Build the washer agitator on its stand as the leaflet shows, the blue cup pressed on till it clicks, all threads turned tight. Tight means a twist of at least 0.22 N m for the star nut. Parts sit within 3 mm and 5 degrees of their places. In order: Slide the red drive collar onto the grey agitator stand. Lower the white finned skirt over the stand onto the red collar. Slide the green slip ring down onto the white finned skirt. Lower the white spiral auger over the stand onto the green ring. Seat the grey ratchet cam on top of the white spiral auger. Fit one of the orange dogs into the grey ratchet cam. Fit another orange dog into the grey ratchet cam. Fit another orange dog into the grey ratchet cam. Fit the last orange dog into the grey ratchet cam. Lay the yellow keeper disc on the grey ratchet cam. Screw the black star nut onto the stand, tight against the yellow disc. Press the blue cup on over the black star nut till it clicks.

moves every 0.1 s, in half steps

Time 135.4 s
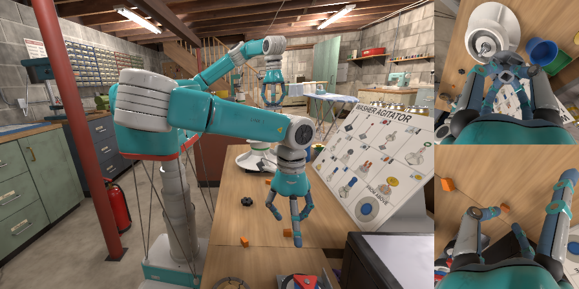C518 R538581351500600500599500484031t500478623i592500612m500522623r406500610e471506336 L558524459500600500527500596021t500516623i517500623m500482623r483500622e531468526

L494496500
Ri502500498 L479498498
Ri502500498 L460498498
L446498496
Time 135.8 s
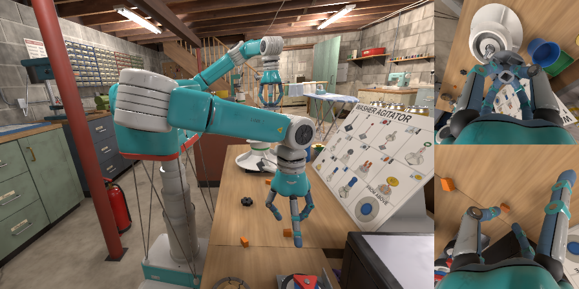C518 R538582351500600500599500484031t500478623i591500613m500522623r405500610e471506336 L554525459500600500527500596021t500516623i517500623m500482623r483500622e531467527

L444498496e489482506
L456504496499500502500e492486503
L471512498
L485516499
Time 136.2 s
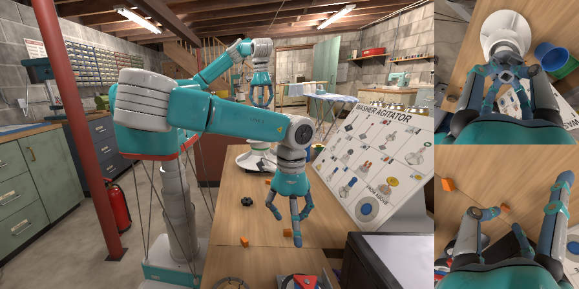C518 R538581351500600500599500484031t500478623i590500614m500522623r405500610e471506336 L545526458499600500527501596021t500516623i517500623m500482623r483500622e529464528

L496522500
L498526499
L497530501
L497524501
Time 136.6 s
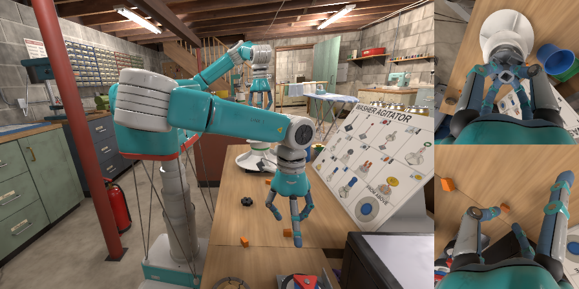C518 R538582351500600500599500484031t500478623i590500614m500522623r405500610e471506336 L544532458499600500527500596021t500516623i517500623m500482623r483500622e531467528

L499516502
hold
L497500501
hold
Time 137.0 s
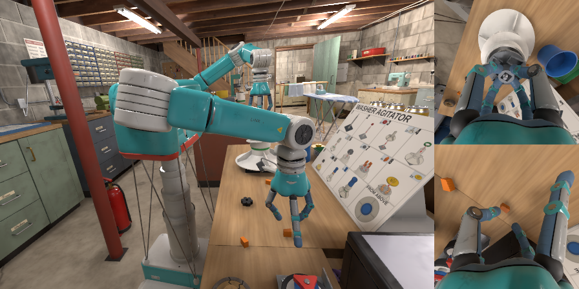C518 R538581351500600500599500484031t500478623i590500614m500522623r405500610e471506336 L544535458499600500527500596021t500516623i517500623m500482623r483500622e532468528

hold
L498498499
L498502499
L498506499
L497508501
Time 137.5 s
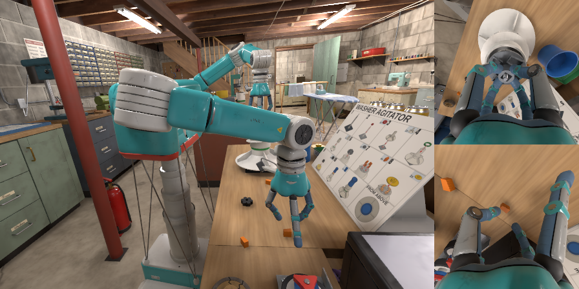C518 R538581351500600500599500484031t500478623i590500614m500522623r405500610e471506336 L544536458499600500527500596021t500516623i517500623m500482623r483500622e532468528

L497508501
L497508501
L499510502t500480488i472501481m501530480r525501484
L500510500t500481489i473501483m501528482r524501486
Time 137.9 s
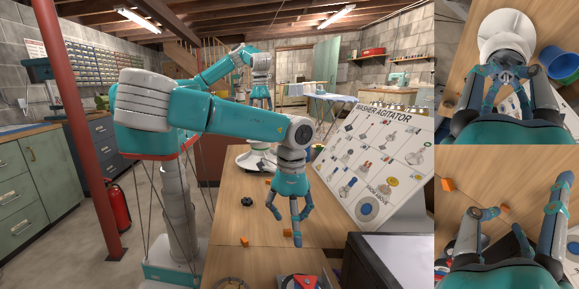C518 R538581351500600500599500484031t500478623i590500614m500522623r405500610e471506336 L544538458499600500527501596021t500516623i517500623m500482623r483500622e532469528

L499510502
L499508502
L499508502
L499510502t500479487i470501480m501531478r527501483e499500497
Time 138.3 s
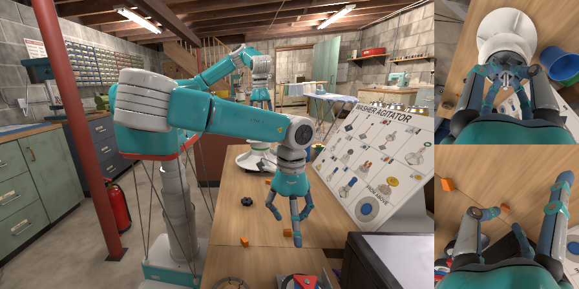C518 R538581351500600500599500484031t500478623i590500614m500522623r405500610e471506336 L544541458499600500527501596021t500516623i517500623m500482623r483500622e533471527

L499510502t500476484i467501476m501534474r530501479
Lt500474483i465500473m500536471r533501476
L499496502t500474482i465500472 B500500500
hold
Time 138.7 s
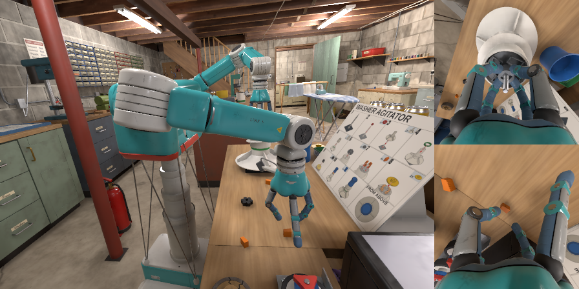C518 R538581351500600500599500484031t500478623i590500614m500522623r405500610e471506336 L544542458499600500527501596020t500516622i517500622m500483623r483500622e533470527

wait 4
Lt500482490i475500484m500527483r523500486
Lt500496498i493500497m500507497r506500497
Lt500501500i501500500m500499500r499500500
L499496502t500502500i502500500m500498500r498500500
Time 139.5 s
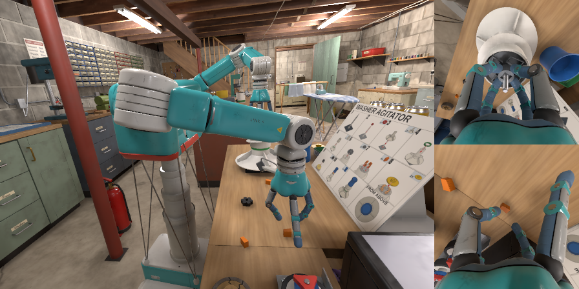C518 R538581351500600500599500484031t500478623i590500614m500522623r405500610e471506336 L544541458499600500527500596024t500518623i519500623m500480623r482500622e533470527

Lt500503500i503500500m500497500r497500500
Lt500505500i504500500m500496500r495500500
Lt500510500i510500499m500491499r490500500
Li508500500m500492500r492500501
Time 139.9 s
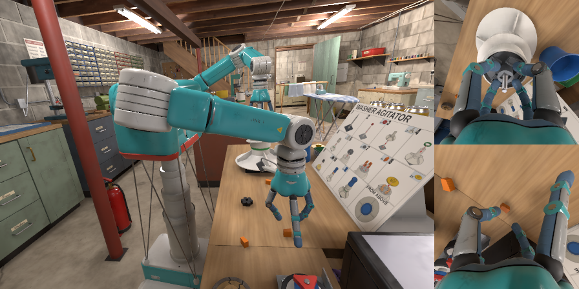C518 R538581351500600500599500484031t500478623i590500614m500522623r405500610e471506336 L544541458499600500527500596037t500525623i525500623m500475623r475500622e533470527

hold
Lm500498500
R496506499 Lr498500500
R493518497500504500500 Lr499500500
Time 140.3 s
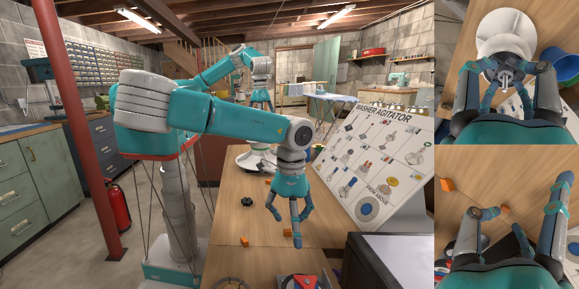C518 R538583351500600500599500484031t500478623i590500614m500522623r405500610e471506336 L544541458499600500527500596044t500529623i529500623m500471623r471500623e533470527

R491528495
R494530498
R498526499t500508500i506500494m500496500
R500520500t500509500
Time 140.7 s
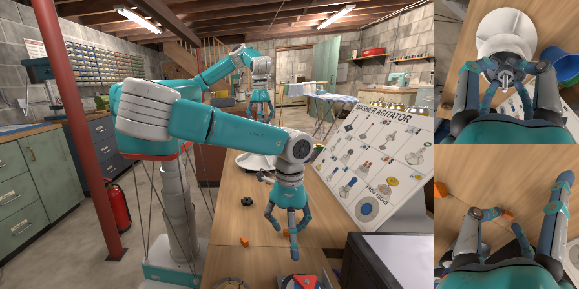C518 R537589350500600500598500483026t500481623i591500613m500521623r405500610e471509336 L544541458499600500527500596044t500529623i529500623m500471623r471500623e533470527

R500510500t500505500m500496500
R497502501t500504500m500495500
hold
Rm500495500
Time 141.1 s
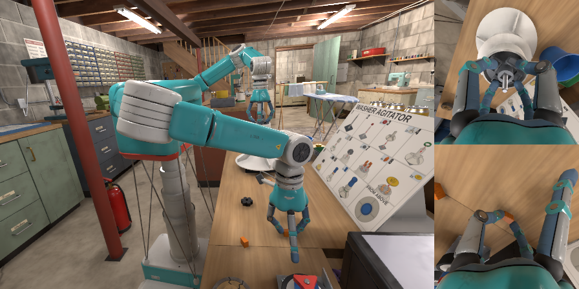C518 R537590350500600500598500483017t500486623i592500612m500517623r405500610e471510336 L544541458499600500527500596044t500529623i529500623m500471623r471500623e533470527

Rt500505497i503500497m500493496r499500499
Rt500511494i501500499m500485491r502500501
Rt500515491i498500502m500479487r505500504
Ri496500503r506500505
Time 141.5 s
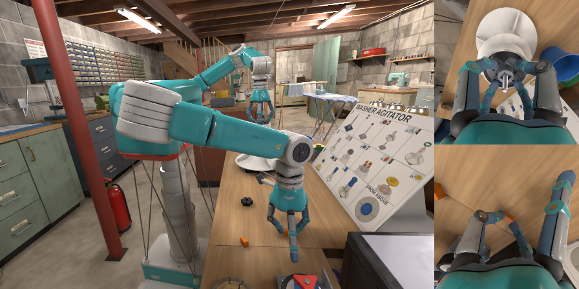C518 R537590350500600500598500483014t500487622i590500614m500514622r410500614e471510336 L544541458499600500527500596044t500529623i529500623m500471623r471500623e533470527

Ri496500503r505500503
R499488502t500514492i496500503r503500502 L498486499
R499474502i496500503 L498466499
R499464508i497500502r505500503 L499448504
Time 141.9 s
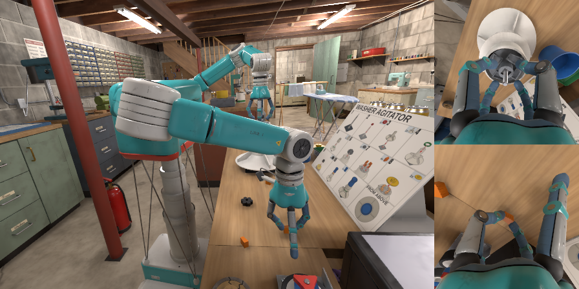C518 R537587351500600500598500483014t500487622i586500617m500514622r414500617e471509336 L544537458499600500527500596044t500529623i529500623m500471623r471500623e532469527

R497462520500498500500 L499440508
R498458540500490500500 L499440513
R499452559500480500500r503500502 L500446517e487474518
R497446580500468500500 L500450523
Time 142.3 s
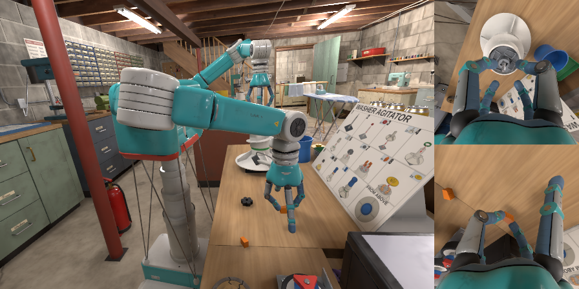C518 R537578361500600500600500493014t500487622i582500619m500514622r419500620e471505336 L544525461499600500527501596044t500529623i529500623m500471623r471500623e530464531

R495440599500456500500e523472517 L499452532
R495436609500448500500e535470526 L498456538501500498500
R495434614500440500500e538474529 L501458548
R495436614500436500500r499500499e542474535 L500462556
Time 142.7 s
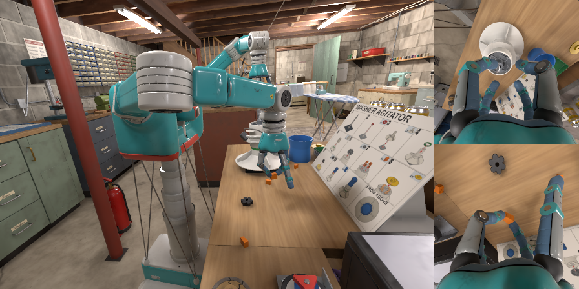C518 R537565384500600500594500534013t500487622i582500619m500514622r420500620e478499341 L545516470500600500527500596044t500529623i529500623m500471623r471500623e527460538

R496438616500434500500 L500466562
R496440618500434500500 L502474569
R496440616500432500500m500481489r502500501 L504478579
R496442616500434500500 L503482587e479498578
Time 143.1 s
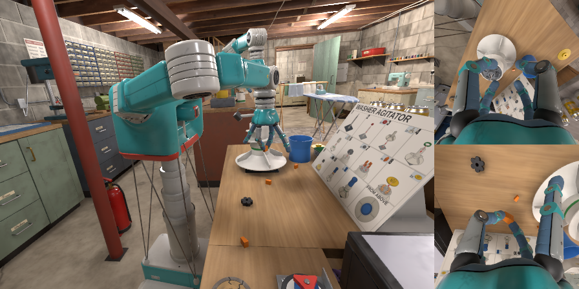C518 R537553409500600500566500575013t500488622i582500619m500514622r420500620e489494352 L546511486500600500527500596044t500529623i529500623m500471623r471500623e525459552

R496444618500436500500 L502486595e473500582
R495444620500440500500 L503490604e470510589
R495448620501444498500 L503494615501500498500e466520596
R494452616501452498500 L504498619e459524596
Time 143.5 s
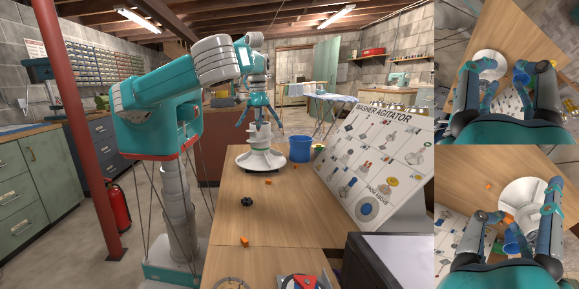C518 R537542435501600500528500596013t500488622i582500619m500514622r421500621e501489369 L547510509500600500527500596044t500529623i529500623m500471623r471500623e519461572

R496458606500460500500 L504502619e455528590
R496468588502474501500 L503504606e456528575
R496480571502488501500 L503504587
R497490552 L501500565
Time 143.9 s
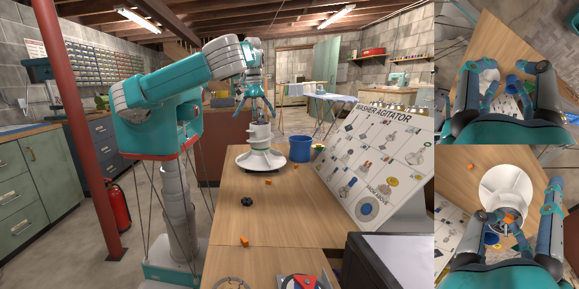C518 R536536453500600501511499599013t500488622i582500619m500514622r421500621e506486386 L548512530500600500527500596044t500529623i529500623m500471623r471500623e510467589

R497500535 L500498545
R498504521 L501498526
hold
R500500500 L499496502
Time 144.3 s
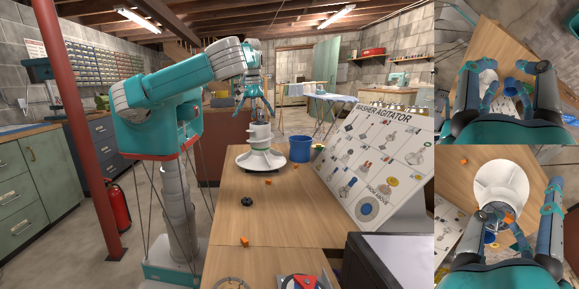C518 R537537457500600501512499599013t500488622i583500619m500514622r421500621e507487391 L549512535500600500527500596044t500529623i529500623m500471623r471500623e507469593

hold
hold
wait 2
R503502499498500499500
R503506499
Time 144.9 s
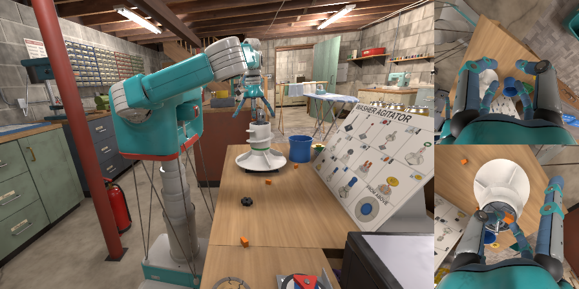C518 R537537457500600500512500599013t500488622i583500619m500514622r421500621e508487391 L548511535500600500527500596044t500529623i529500623m500471623r471500623e507469593

R503506499499500502500
R502506501499500502500
R500508500
R498508499
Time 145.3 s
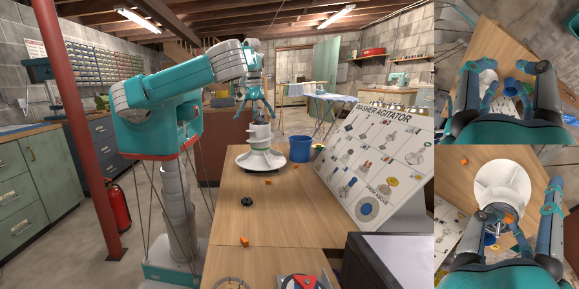C518 R538539457499600500512500599013t500488622i583500619m500514622r421500621e508488391 L548511535500600500527500596044t500529623i529500623m500471623r471500623e507469593

R498508499
R500506500
R499506502
R497498501
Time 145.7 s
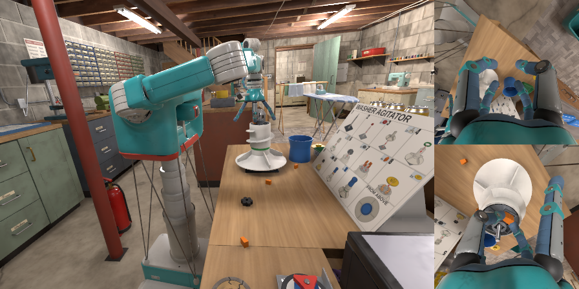C518 R538541457499600500512500599013t500488622i583500619m500514622r421500621e508489391 L548511535500600500527500596044t500529623i529500623m500471623r471500623e507469593

R498496499
hold
hold
hold
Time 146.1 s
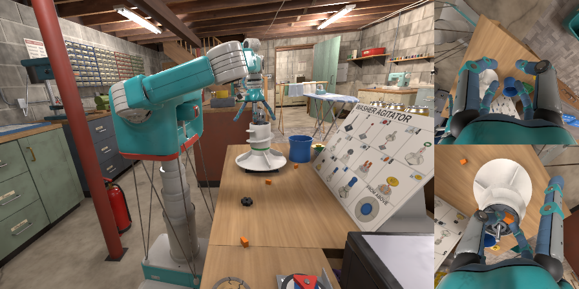C518 R538541457499600500512500599013t500488622i583500619m500514622r421500621e508489391 L548511535500600500527500596044t500529623i529500623m500471623r471500623e507469593

hold
R497496501
R497494501500502500500
R497494503500504500500
hold
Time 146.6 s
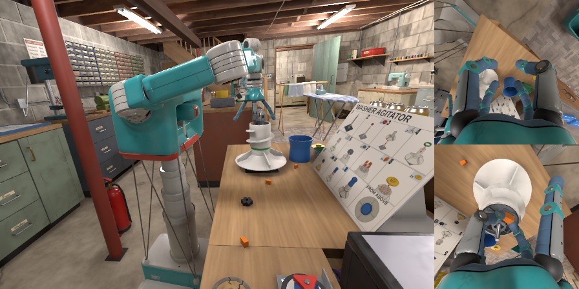C518 R537540457499600500514500599013t500488622i583500619m500514622r421500621e508489391 L548511535500600500527500596044t500529623i529500623m500471623r471500623e507469593

R497502501500502500500
R498504499
R498506499
R499506502
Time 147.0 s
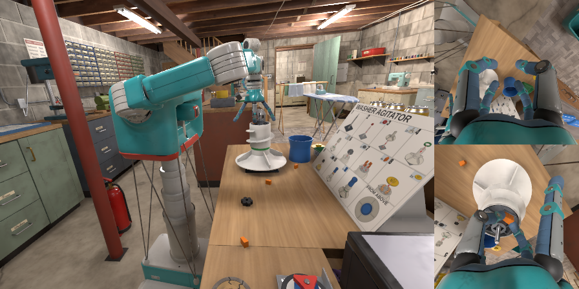C518 R537542457499600500514500599013t500488622i583500619m500514622r421500621e508489391 L548511535500600500527500596044t500529623i529500623m500471623r471500623e507469593

R499504502
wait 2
R498498499t500510494m500486493
Rt500503498i501500500m500496498
Rt500499500m500501500
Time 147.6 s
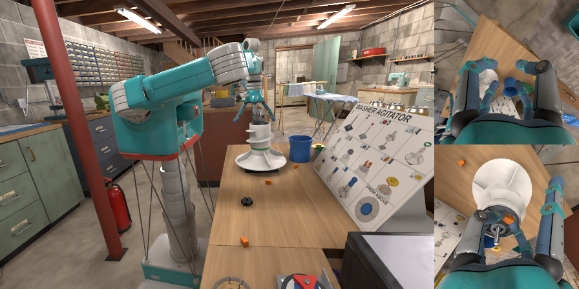C518 R537542457499600500514500599015t500487622i583500619m500515622r421500621e508490391 L548511535500600500527500596044t500529623i529500623m500471623r471500623e507469593

Rt500498500m500502500
Rt500497500m500503500
Rt500495500m500504500r499500499
Rt500493500i507500495m500505500r491500494
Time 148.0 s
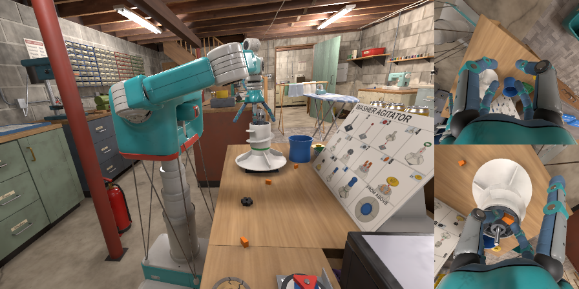C518 R537542457499600500514500599023t500483622i583500619m500519622r421500621e508490391 L548512535500600500527500596044t500529623i529500623m500471623r471500623e507469593

Rt500495501i509500494r489500493
R498486499t500497501i510500492m500502501r487500492
R498468499t500498501i508500494m500501501r490500492
R498460495r493500494
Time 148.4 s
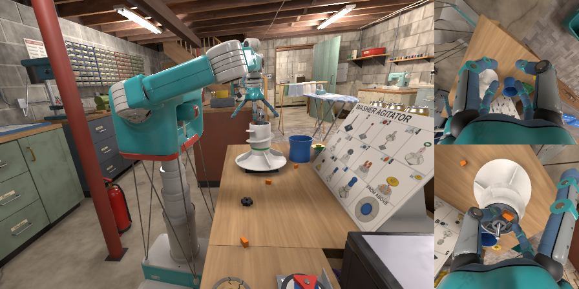C518 R537539457499600500514500599030t500478623i594500611m500522623r408500612e508489391 L548511535500600500527500596044t500529623i529500623m500471623r471500623e507469593

R495466485i504500497
R491476473500498500500r497500498
R488486459500496500500
R486494447500494500500
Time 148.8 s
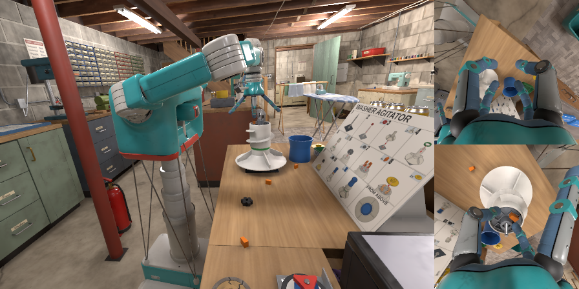C518 R536535450499600500512500599031t500478623i596500609m500522623r404500608e506486386 L548512535500600500527500596044t500529623i529500623m500471623r471500623e507469593

R484500436500494500500
R480508424498492499500e475506426
R478516412498488499500e466506416
R476524401500486500500
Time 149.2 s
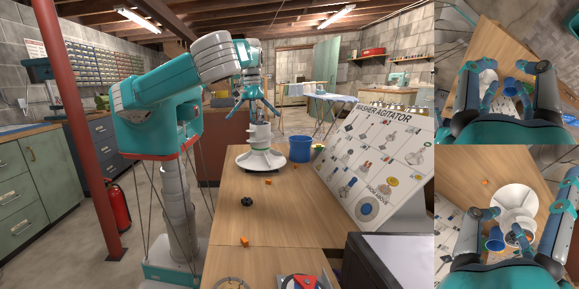C518 R531537433500600499505501600031t500478623i596500609m500522623r404500609e501488371 L548511535500600500527500596044t500529623i529500623m500471623r471500623e507469593

R475530392500484500500
R472538387500482500500
R470542382500478500500
R469546379500478500500e418524413
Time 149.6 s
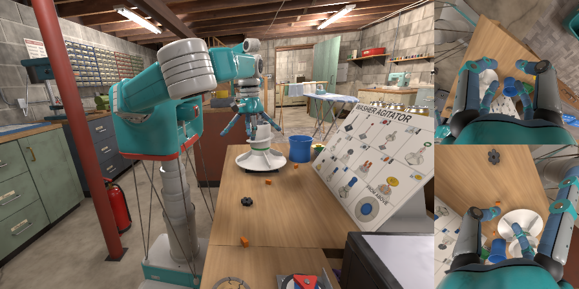C518 R525546408500600500490500600031t500478623i596500609m500522623r404500609e487494350 L549512535500600500527500596044t500529623i529500623m500471623r471500623e507469593

R470548377500478500500e408518420
R471550380498478499500
R471552380498478499500
R470556382500480500500
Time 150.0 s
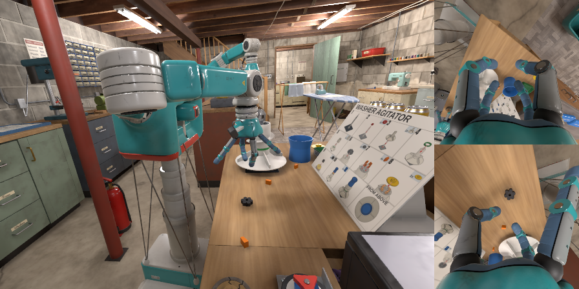C518 R518558381500600500474500597031t500478623i596500609m500522623r404500609e467498335 L548511535500600500527500596044t500529623i529500623m500471623r471500623e507469593

R472558382500480500500
R473558385500482500500
R475558392500484500500
R478556406499490497500
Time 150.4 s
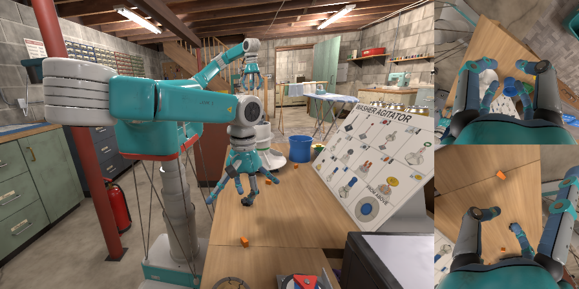C518 R512571357500600501463499593031t500478623i596500609m500522623r404500609e450501328 L548511535500600500527500596044t500529623i529500623m500471623r471500623e507469593

R480552422499494497500e464502493
R485544443
R490534464
R494522481
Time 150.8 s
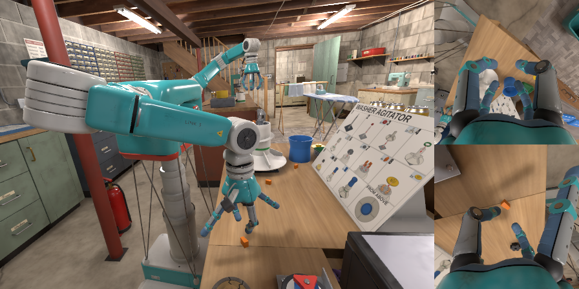C518 R510581346501600500461500592031t500478623i596500609m500522623r404500609e444502327 L548511535500600500527500596044t500529623i529500623m500471623r471500623e507469593

R498508493
hold
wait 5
R499496502
hold
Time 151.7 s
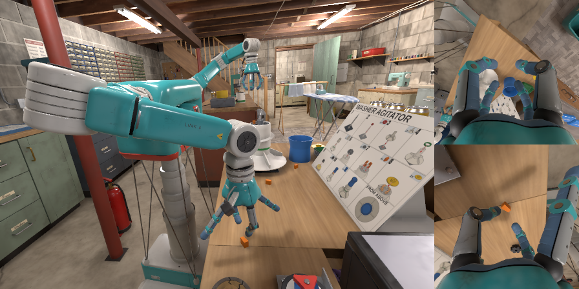C518 R510581346501600500461500592031t500478623i596500609m500522623r404500609e444502327 L548511535500600500527500596044t500529623i529500623m500471623r471500623e507469593

hold
hold
R498512499500502500500
R498528499
R499532497500502500500
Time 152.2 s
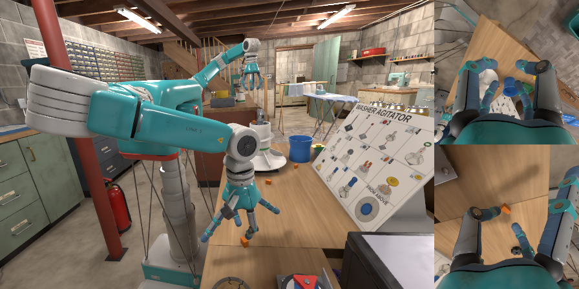C518 R510584346501600500462500592031t500478623i596500609m500522623r404500609e445504327 L548511535500600500527500596044t500529623i529500623m500471623r471500623e507469593

R498530499t500505500m500496500
R497522501m500495500
R498514499t500506500m500495500
R498506499t500506500m500495500
